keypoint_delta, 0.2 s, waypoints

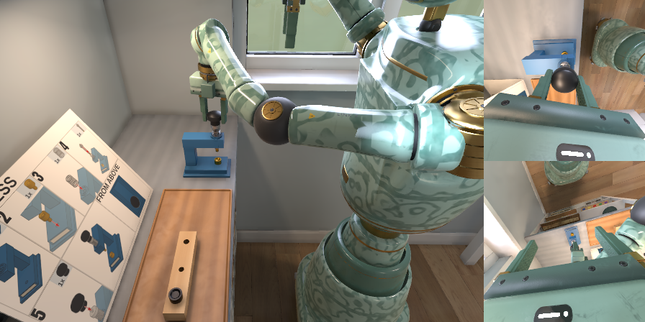R 111 182 722, 0 100 0, -7 0 -100, 110. L -74 403 723, 0 100 -3, 96 -1 -26, 44. Base. Camera 589, 0 61 79, 100 -1 0

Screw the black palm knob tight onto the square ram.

R500500500 L501503501489501500509501497 B500500500
